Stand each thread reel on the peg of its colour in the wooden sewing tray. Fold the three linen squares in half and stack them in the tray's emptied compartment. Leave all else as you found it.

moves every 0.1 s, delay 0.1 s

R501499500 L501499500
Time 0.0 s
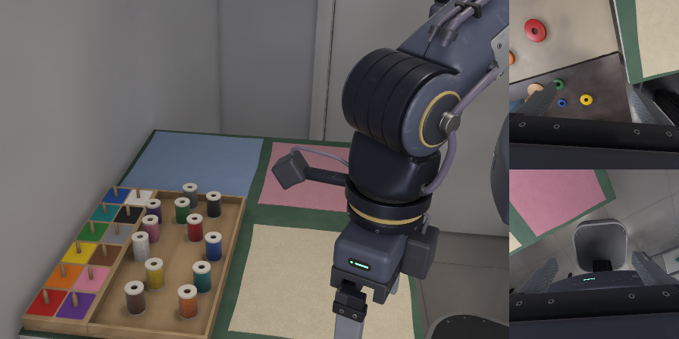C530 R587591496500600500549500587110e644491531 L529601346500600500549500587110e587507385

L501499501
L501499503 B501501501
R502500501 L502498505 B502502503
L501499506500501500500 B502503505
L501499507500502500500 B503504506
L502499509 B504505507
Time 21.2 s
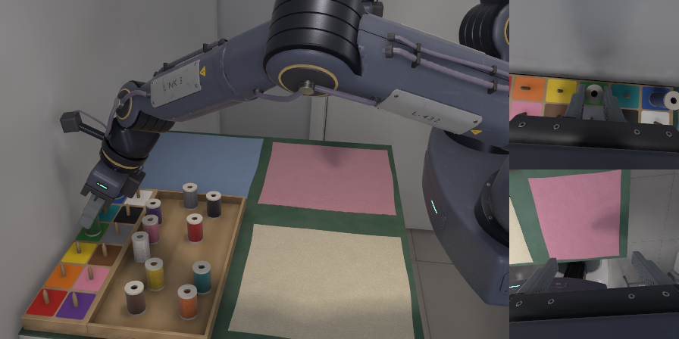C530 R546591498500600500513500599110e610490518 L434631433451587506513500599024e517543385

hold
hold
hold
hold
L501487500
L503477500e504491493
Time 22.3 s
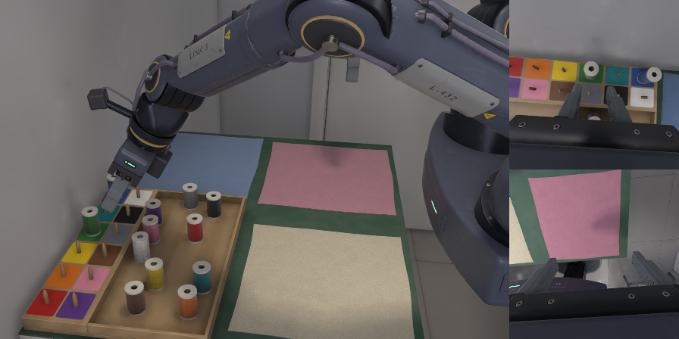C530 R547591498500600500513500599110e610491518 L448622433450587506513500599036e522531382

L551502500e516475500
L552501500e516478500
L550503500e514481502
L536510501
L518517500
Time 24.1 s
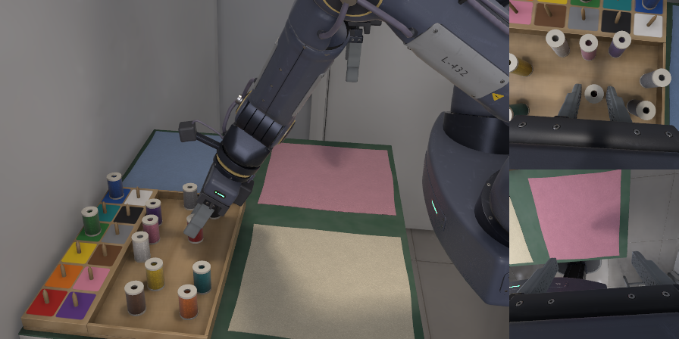C530 R546591498500600500513500599110e610491518 L476635434451587506513500599034e526523386

L501499499500500500497
hold
L501500499500500500497
hold
L500499500500500500497
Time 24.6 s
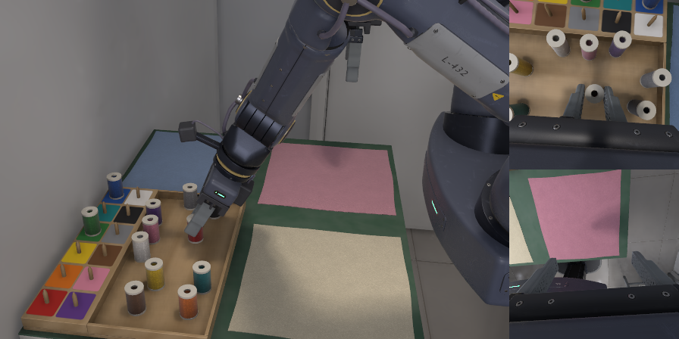C530 R546591498500600500513500599110e610491518 L476636434451587506513500599027e526523386

hold
L501499500500500501497
hold
hold
hold
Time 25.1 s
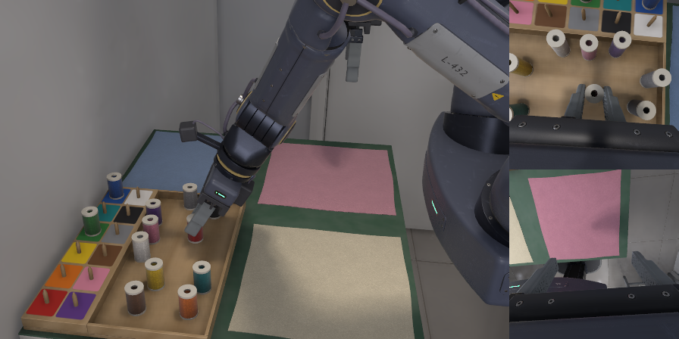C530 R546591498500600500513500599110e610491518 L476635434450586506513501599025e526523386

hold
L500486500
L500473500
L501466499
L499468497
L488478488
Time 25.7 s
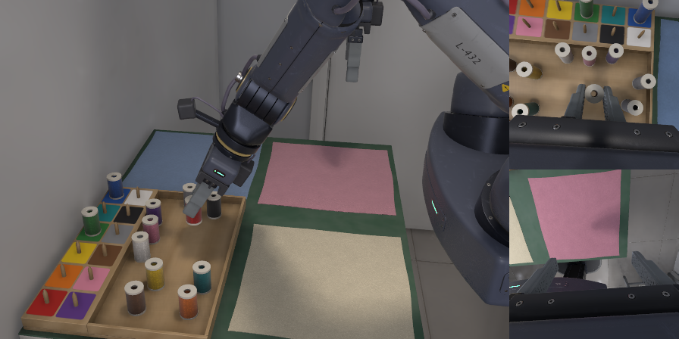C530 R547591498500600500513500599110e610491518 L476625433450586506513501599025e531517385

L475488478
L467495470
L464497468
L464499467
L464499468
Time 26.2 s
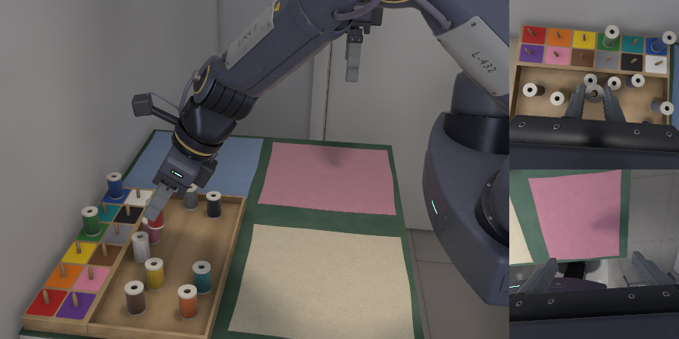C530 R546591498500600500513500599110e610491518 L461620421450587506513501599025e532517376

L465499468e491521476
L466499469e491523476
L465499467e491524480
L464499468e491525484
L464499469e491526486
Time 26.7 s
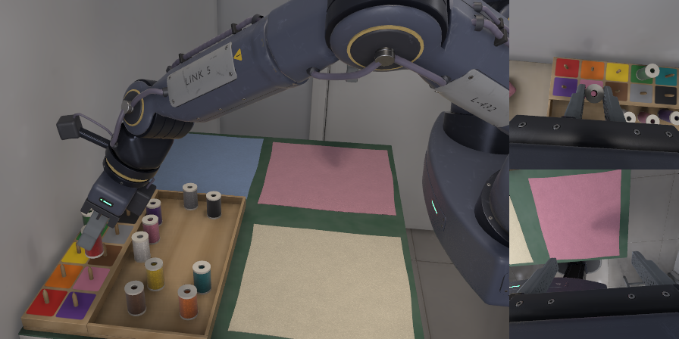C530 R546591498500600500513500599110e610490518 L442620403451587506513501599025e528528364

L466500469e490527489
L477507478e491523495
L489513489
L496509497
hold
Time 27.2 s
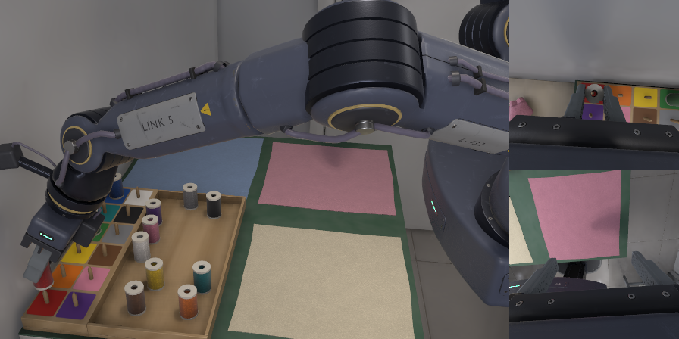C530 R546591498500600500513500599110e610491518 L429624392450587506513500599025e523541359

hold
hold
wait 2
L501504500
L501509500
L501511500
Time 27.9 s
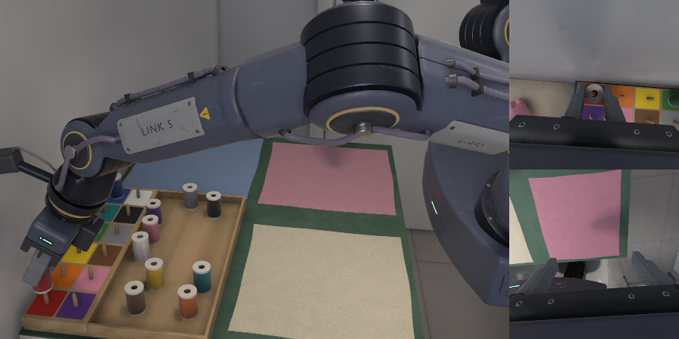C530 R547591498500600500513500599110e610491518 L429625392450587506513501599025e523541359

L501510500
L501510500
L501510500
L501506500
hold
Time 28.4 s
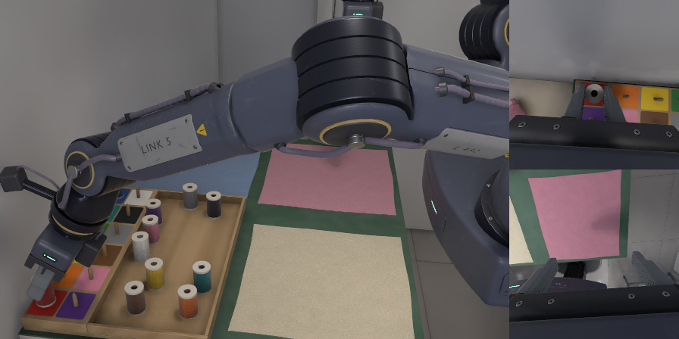C530 R546591498500600500513500599110e610491518 L429631392450586506513501599025e522544360

hold
L501499500500500500511
hold
hold
hold
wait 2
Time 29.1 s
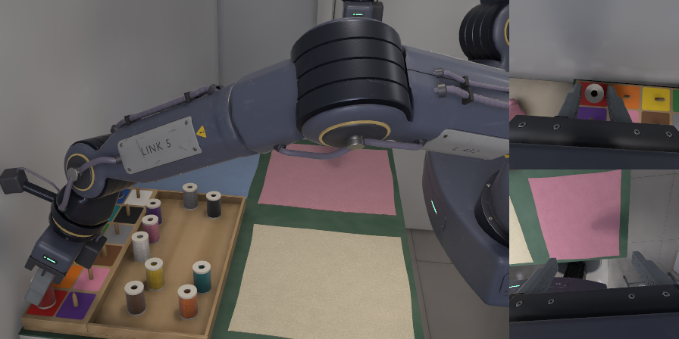C530 R546591498500600500513500599110e610491518 L429632392450587506513501599036e522544360

L501487500
L503477500
L514476500
L527483500
L538491499
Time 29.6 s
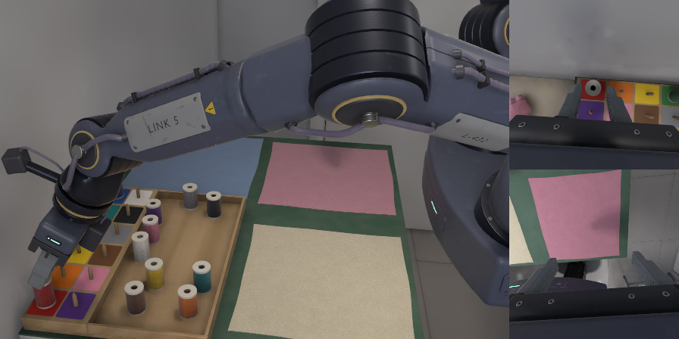C530 R546591498500600500513500599110e610491518 L432624392450586506513501599036e524539359

L546497499e521471491
L549500499e521472494
L549501498e521471499
L549500499e520471504
L551501500e520472507
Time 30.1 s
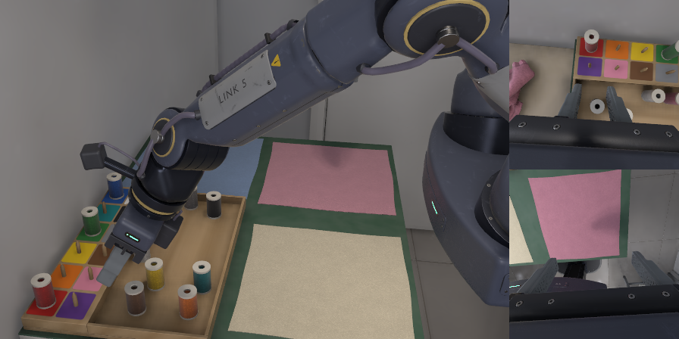C530 R546591498500600500513500599110e610491518 L456623391450586506513501599036e535522357

L550502500
L547505499
L531511499
L513518500
L503520500
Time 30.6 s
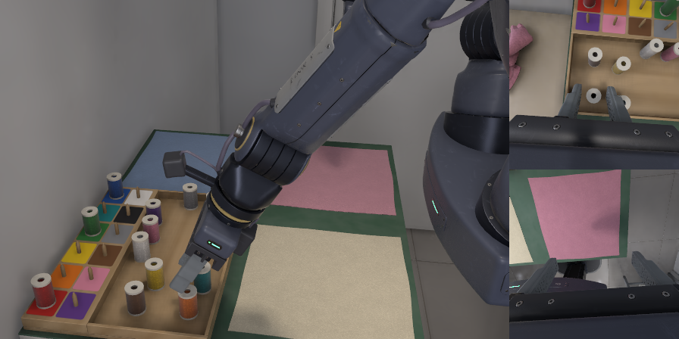C530 R547591498500600500513500599110e610490518 L477626391450586506513501599036e544512359

L501518500
L501515500
L501513500
L500508500
hold
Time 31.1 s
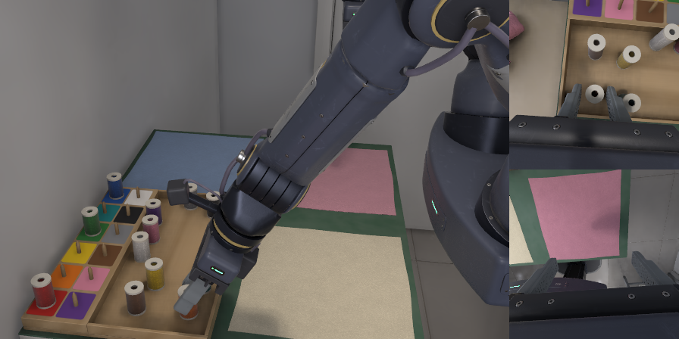C530 R546591498500600500513500599110e610490518 L478635391450587506513500599036e538520355

hold
hold
L501500499500500500497
hold
L501499500
hold
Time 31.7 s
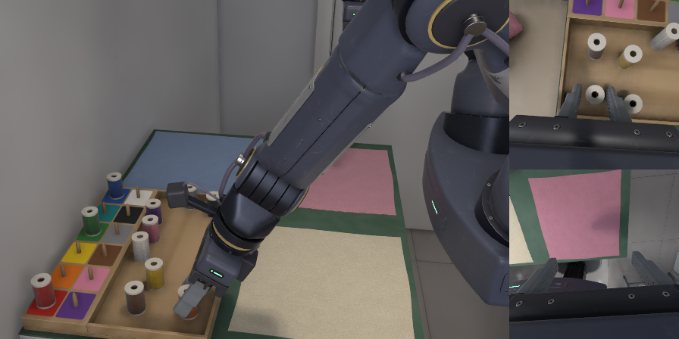C530 R546591498500600500513500599110e610490518 L477636391450587506513500599036e538520355

L501499500500500500497
hold
L501499500500500500497
hold
L501499500500500500497
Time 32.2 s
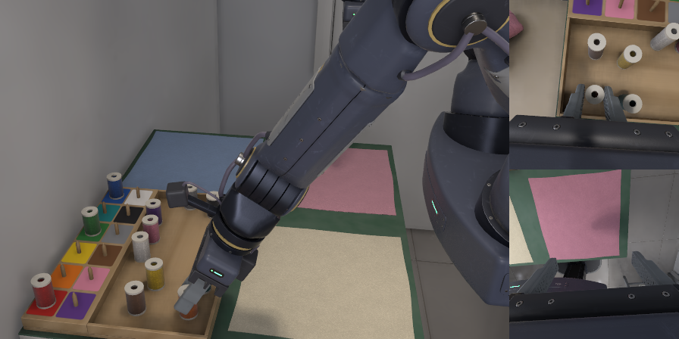C530 R546591498500600500513500599110e610490518 L477635391450587506513500599027e538520355

hold
L501500500500500500497
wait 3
L501487501
L501474501
L501467501
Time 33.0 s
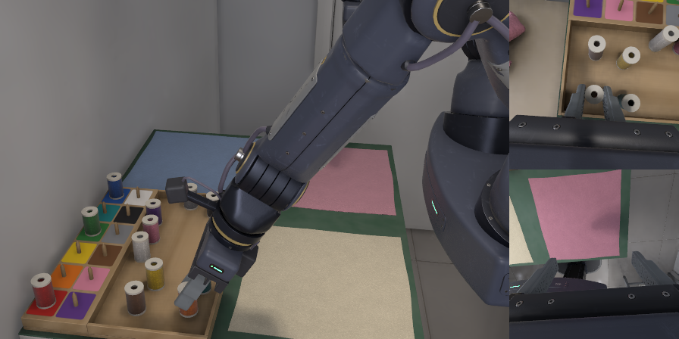C530 R546591498500600500513500599110e610490518 L477632391450587506513500599025e539519356

L498470501
L486477504
L472485509
L463493512
L459497513
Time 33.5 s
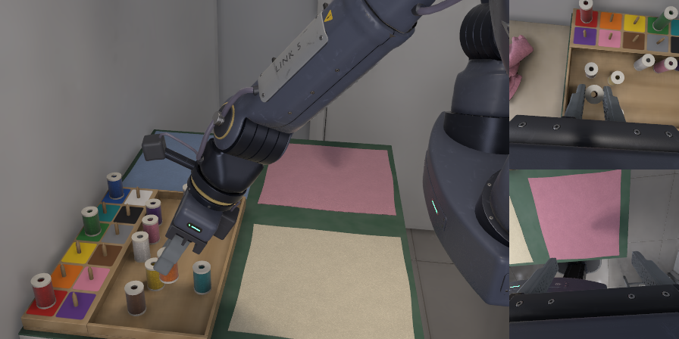C530 R546591498500600500513500599110e610490518 L467620394451587506513500599025e542512362

L458499514
L457499514
L456499514
L457499514
L456499514
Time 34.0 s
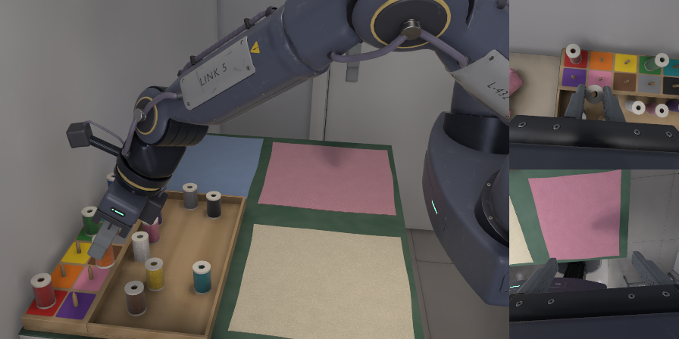C530 R546591498500600500513500599110e610490518 L444620401451587506513500599025e529526364

L459500513
L473507509e484527508
L486512505
L496510500500500501500
hold
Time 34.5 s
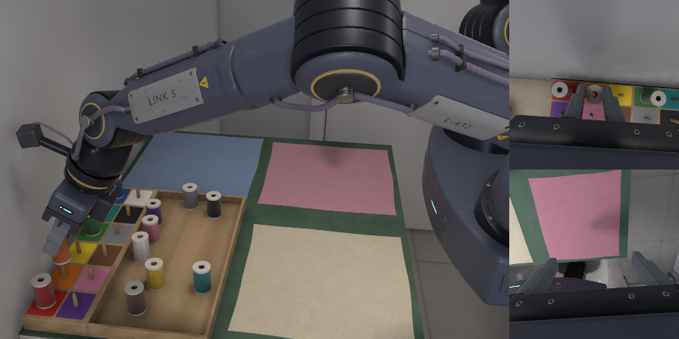C530 R546591498500600500513500599110e610490518 L431624405451587506513500599025e522537368

L501499500
hold
L501500500
L501504500
L501508500
L501511500
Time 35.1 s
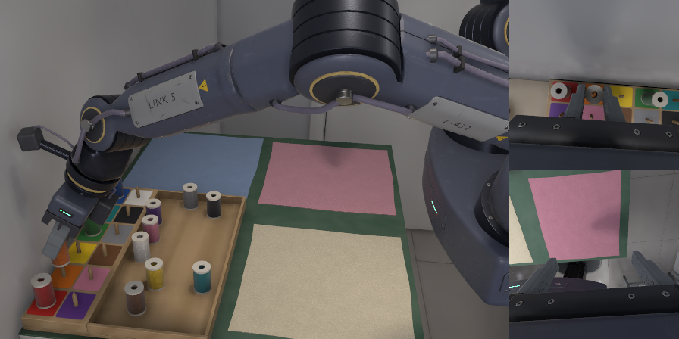C530 R547591498500600500513500599110e610490518 L430625405451587506513500599025e521538368

L501511500
L501510500
L501509500
L501506499
hold
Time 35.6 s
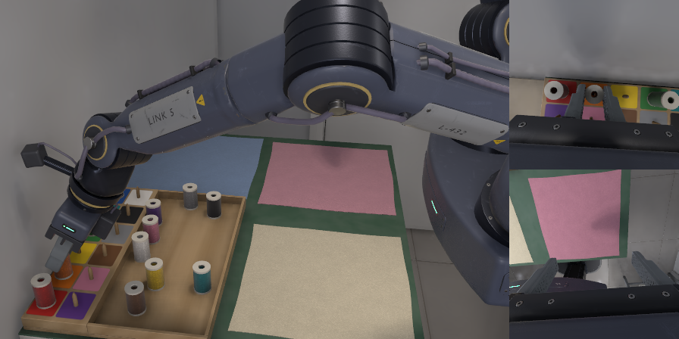C530 R546591498500600500513500599110e610490518 L430631406451587506513500599025e520541369

hold
hold
L501500500500500500511
hold
hold
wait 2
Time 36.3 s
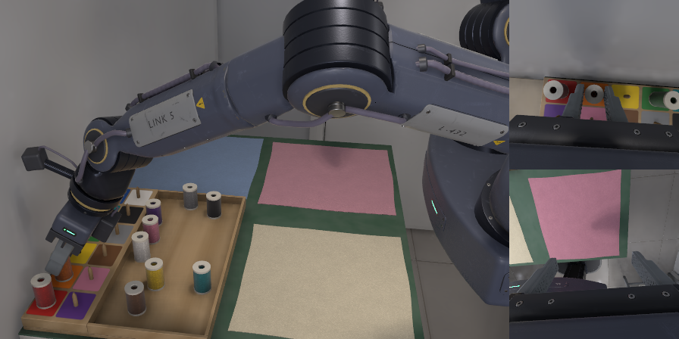C530 R546591498500600500513500599110e610490518 L431632405451587506513500599036e520542369

hold
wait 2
L501486500
L504475500
L517476500
L532485500
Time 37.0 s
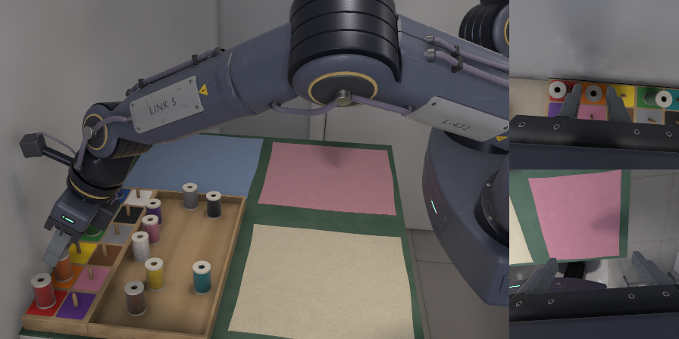C530 R546591498500600500513500599110e610490518 L432625405450587506513500599036e521538369

L543493499
L550498499e521468497
L553501499
L552503499
L538509500
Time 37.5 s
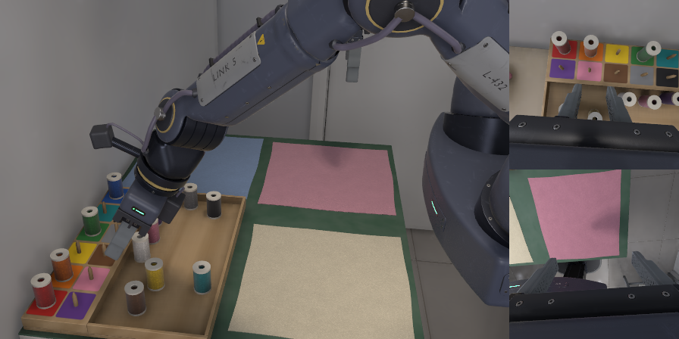C530 R547591498500600500513500599110e610491518 L458623405450586506513500599036e534518369

L522516500
L510520500
L503519500
L501518500
L501515500
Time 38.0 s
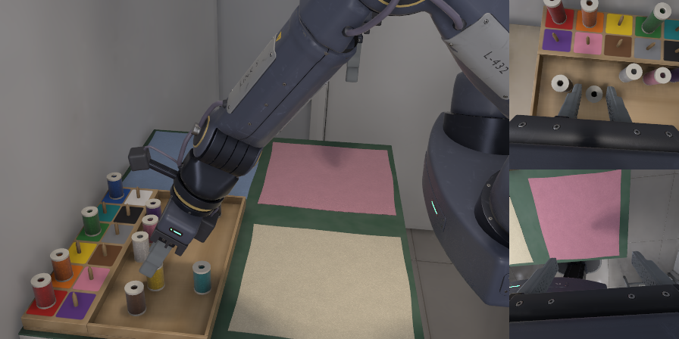C530 R546591498500600500513500599110e610491518 L464632405450587506513500599036e532518373

L501509500
hold
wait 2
L501499500500500500497
hold
hold
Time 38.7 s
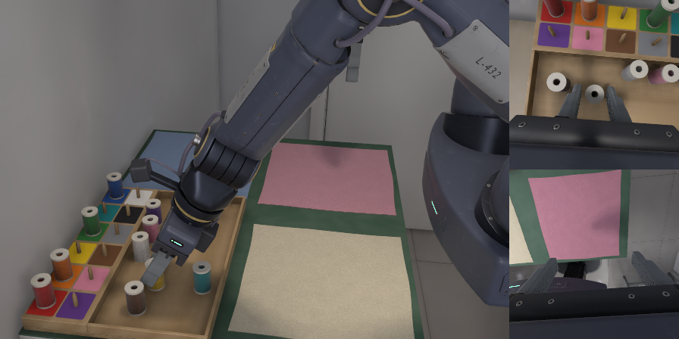C530 R546591498500600500513500599110e610491518 L464635405451587506513500599036e530521375

hold
L501500500500500500497
hold
L501500500500500500497
hold
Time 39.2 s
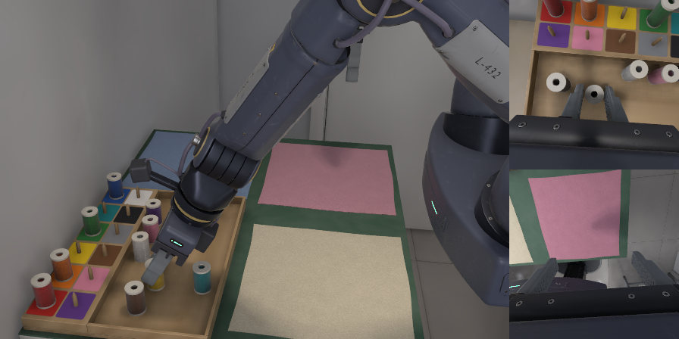C530 R546591498500600500513500599110e610491518 L464636405451587506513500599027e530521375

L501499500500500500497
hold
L501499500500500500497
hold
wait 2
L501485499
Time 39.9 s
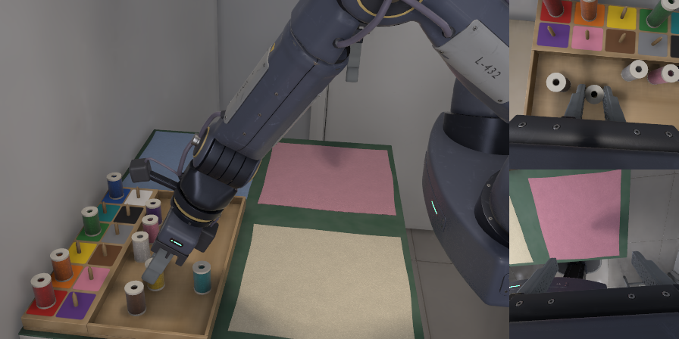C530 R546591498500600500513500599110e610491518 L464636405451587506513500599025e530521375

L501471499
L501465501
L497468502
L482478508
L465488515e485518497
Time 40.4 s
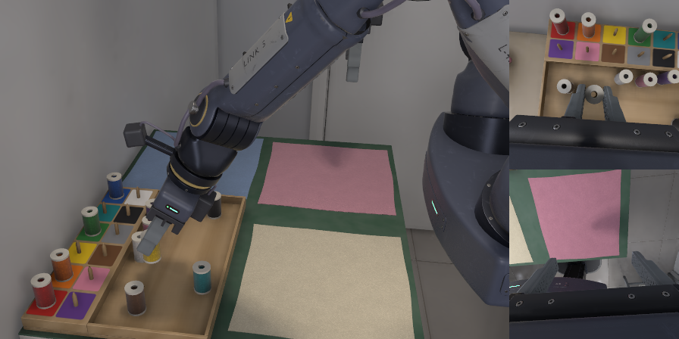C530 R547591498500600500513500599110e610491518 L463622406451587506513500599025e536514371

L457496520e476528503
L455499520e475530508
L455499521e476532513
L458500519e478533515
L470507514
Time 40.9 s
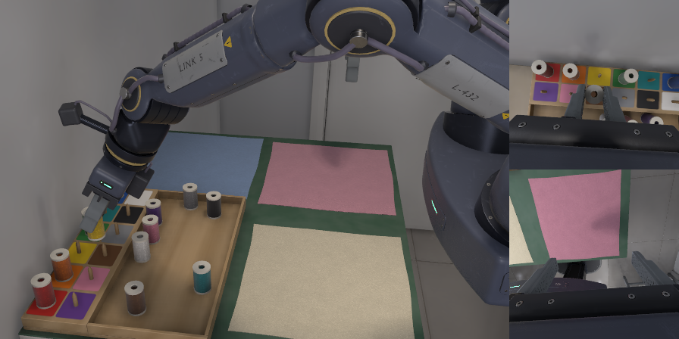C530 R546591498500600500513500599110e610491518 L437620417451587506513500599025e523531375

L484512508
L494509503
hold
hold
L501499500500500501500
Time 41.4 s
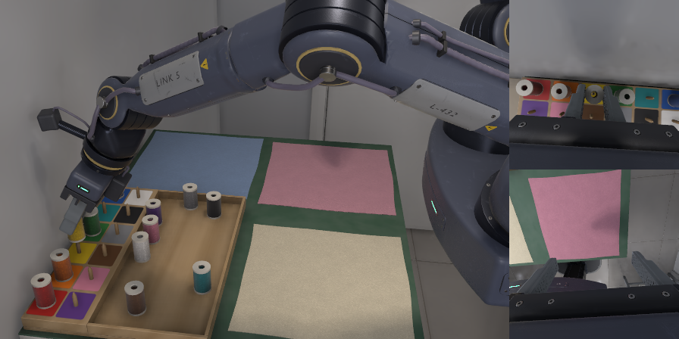C530 R547591498500600500513500599110e610491518 L432624419451587506513500599025e520537378

hold
hold
L501504500
L501509500
L501511500
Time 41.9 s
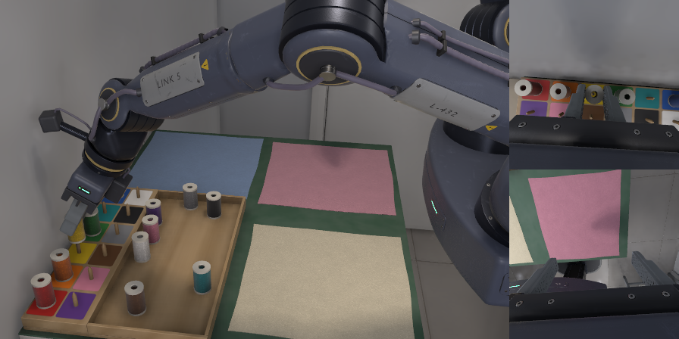C530 R547591498500600500513500599110e610491518 L432625419450587506513500599025e520537378

L500510499
L501510499
L501510499
L501506500
hold
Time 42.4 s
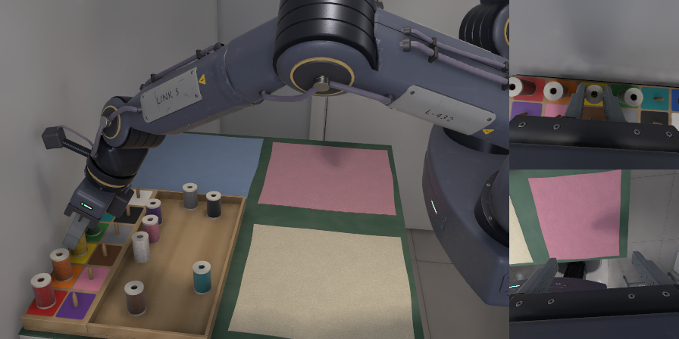C530 R546591498500600500513500599110e610491518 L432631419450587506513500599025e518540379

L501499500
hold
L501499500500500500511
hold
hold
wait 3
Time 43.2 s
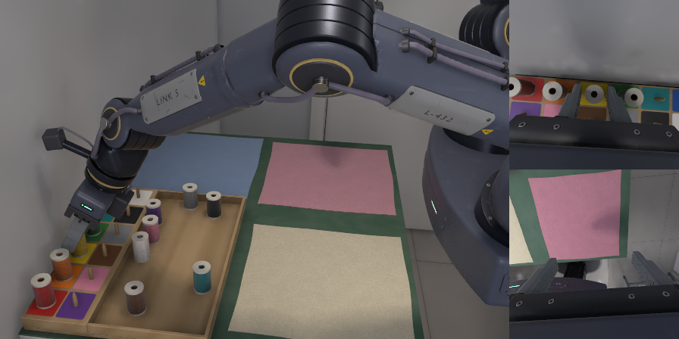C530 R546591498500600500513500599110e610491518 L432632419450587506513500599036e518540379

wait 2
L501488500
L503477499
L514476495
L527483491
L538492488
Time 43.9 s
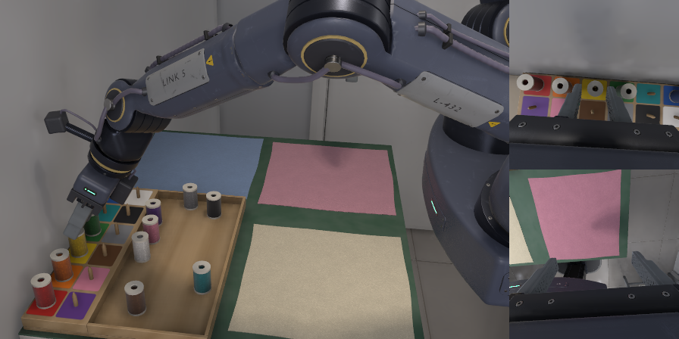C530 R546591498500600500513500599110e610491518 L436624418450587506513500599036e521534378

L545497486e520470488
L549500485
L550501484
L549501485
L549501485
